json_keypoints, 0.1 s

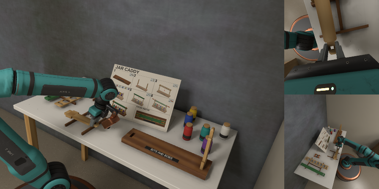R 295 -41 71, -1 34 -94, 100 2 0, 23. Camera -428 -718 735, 78 45 -44, 54 -84 10
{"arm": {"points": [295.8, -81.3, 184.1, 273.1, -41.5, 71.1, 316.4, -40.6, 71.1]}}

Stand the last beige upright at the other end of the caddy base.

{"arm": {"points": [304.3, -80.8, 233.7, 294.3, -60.1, 115.5, 314.3, -59.7, 115.6]}}
